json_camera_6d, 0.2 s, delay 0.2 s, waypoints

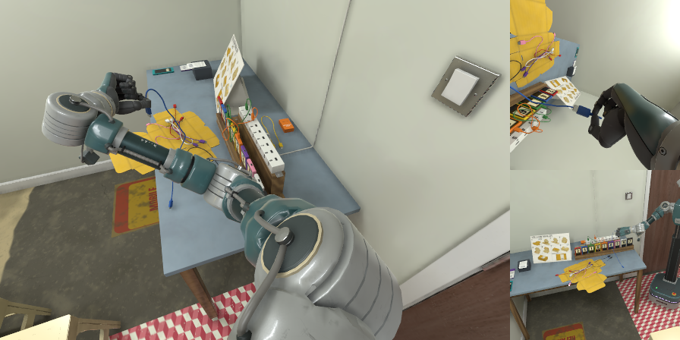R -274 -184 600, 65 -26 71, -70 -56 44, 0, tips 16 37 106, 20 51 108, 7 44 65, -10 42 58, -22 41 52. Base. Head -64 47. Camera 1514, 0 -68 -73
{"arm": {"position": [-0.274, -0.184, 0.600], "rotation": [-0.284, 0.790, 0.544, -0.705, -0.557, 0.440], "gripper": 0.000, "thumb": [0.016, 0.037, 0.106], "index": [0.020, 0.051, 0.108], "middle": [0.007, 0.044, 0.065], "ring": [-0.010, 0.042, 0.058], "little": [-0.022, 0.041, 0.052]}, "base": [0.000, 0.000, 0.000], "head": [-1.123, 0.820]}

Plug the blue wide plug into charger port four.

{"arm": {"position": [-0.258, -0.266, 0.546], "rotation": [-0.213, 0.694, 0.688, -0.481, -0.687, 0.544], "gripper": 0.001, "thumb": [0.019, 0.052, 0.098], "index": [0.022, 0.038, 0.098], "middle": [0.007, 0.044, 0.063], "ring": [-0.011, 0.043, 0.056], "little": [-0.021, 0.042, 0.051]}, "base": [0.000, 0.000, 0.000], "head": [-1.123, 0.820]}
